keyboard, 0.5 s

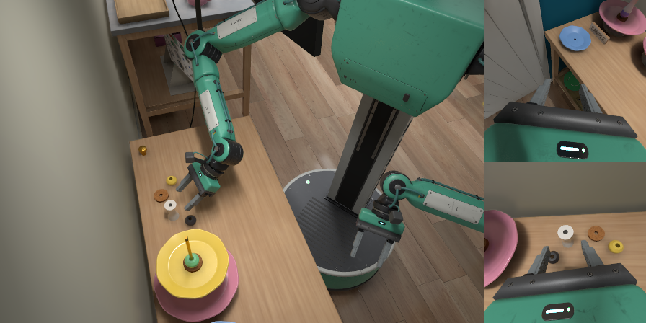R -173 965 602, -65 70 -30, -44 -2 90, 64. L 339 931 394, -30 70 -65, -91 1 42, 59. Base. Camera 1051, 0 79 61, 100 -1 0

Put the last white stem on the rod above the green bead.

R> a2 f4 w1
